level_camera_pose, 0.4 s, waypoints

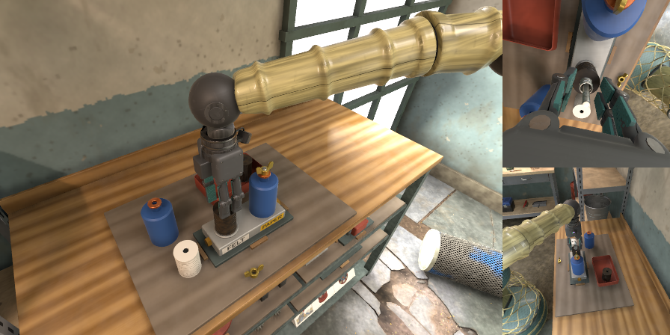R -53 440 403, 0 100 -1, 58 -1 -82, 44. Camera 593, 1 65 76, 100 -1 0
R487610351500600499558499418044

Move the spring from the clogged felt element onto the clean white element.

R487611351500600499558499418044
